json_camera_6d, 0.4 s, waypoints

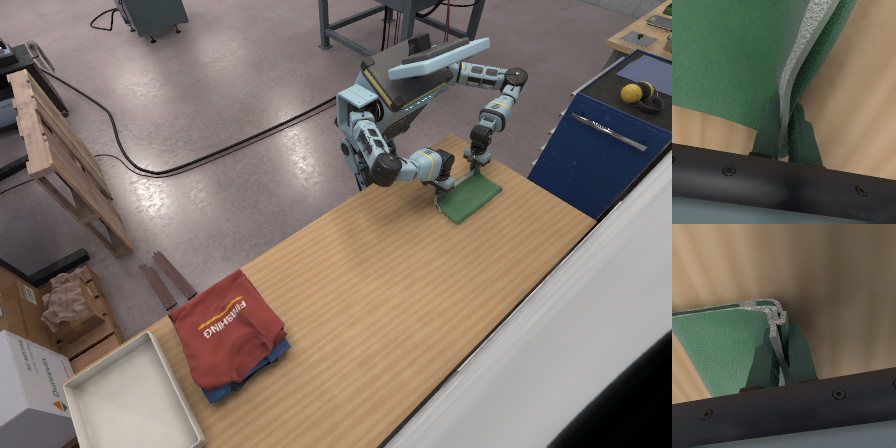R 464 -117 1538, 14 70 70, -62 -50 61, 10. L 659 -244 1630, 14 70 70, -62 -50 61, 10. Base. Camera 1207, -3 -60 -80
{"right": {"position": [0.464, -0.117, 1.538], "rotation": [-0.775, 0.518, -0.361, -0.617, -0.496, 0.611], "gripper": 0.010}, "left": {"position": [0.659, -0.244, 1.630], "rotation": [-0.776, 0.517, -0.362, -0.616, -0.497, 0.611], "gripper": 0.010}, "base": [0.000, 0.000, 0.000]}

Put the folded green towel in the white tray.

{"right": {"position": [0.493, -0.172, 1.397], "rotation": [-0.791, 0.502, -0.351, -0.592, -0.481, 0.646], "gripper": 0.005}, "left": {"position": [0.691, -0.294, 1.486], "rotation": [-0.789, 0.506, -0.349, -0.592, -0.473, 0.652], "gripper": 0.005}, "base": [0.000, 0.000, 0.000]}
